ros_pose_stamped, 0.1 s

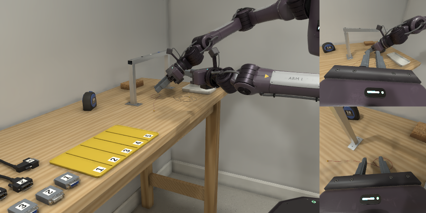R 631 -406 45, 76 -13 -64, -17 -99 0, 35. L 554 -211 146, 26 -97 -4, -97 -26 0, 17. Camera 968 864 384, -25 -92 -31, -96 27 -3
right_pose: {position: {x: 0.6306, y: -0.4064, z: 0.0447}, orientation: {x: 0.903, y: -0.077, z: 0.421, w: 0.035}}
right_gripper: {position: 0.0350}
left_pose: {position: {x: 0.5541, y: -0.2109, z: 0.1458}, orientation: {x: 0.573, y: -0.438, z: 0.549, w: 0.422}}
left_gripper: {position: 0.0169}

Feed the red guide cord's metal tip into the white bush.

right_pose: {position: {x: 0.6329, y: -0.4067, z: 0.0424}, orientation: {x: 0.903, y: -0.078, z: 0.421, w: 0.036}}
right_gripper: {position: 0.0230}
left_pose: {position: {x: 0.5544, y: -0.2110, z: 0.1456}, orientation: {x: 0.573, y: -0.438, z: 0.549, w: 0.422}}
